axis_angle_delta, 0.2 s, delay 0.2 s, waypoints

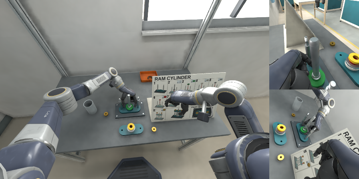R 347 -222 192, 0 0 -100, 71 71 0, 37, tips 15 11 124, 15 83 126, 6 43 74, -10 40 66, -21 39 60. L 468 -5 57, -54 4 -84, 7 100 0, 37, tips 15 -11 125, 15 -82 125, 6 -44 74, -10 -41 65, -22 -40 58. Base. Head -5 50. Camera 110 -8 648, 64 -5 -77, -9 -100 0

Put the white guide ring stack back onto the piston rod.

right position: 0.0 -0.1 0.0; gripper: 3.9; thumb: 0.0 -0.1 0.0; middle: 0.0 0.0 0.0; ring: 0.0 0.0 0.0; little: 0.0 0.0 0.0
left position: 0.0 -0.1 5.4; gripper: 3.8; thumb: 0.0 0.0 0.0; index: 0.1 -0.2 0.0; middle: 0.0 0.0 0.0; ring: 0.0 0.0 0.0; little: 0.1 0.0 0.1
base: 0.0 0.0 0.0
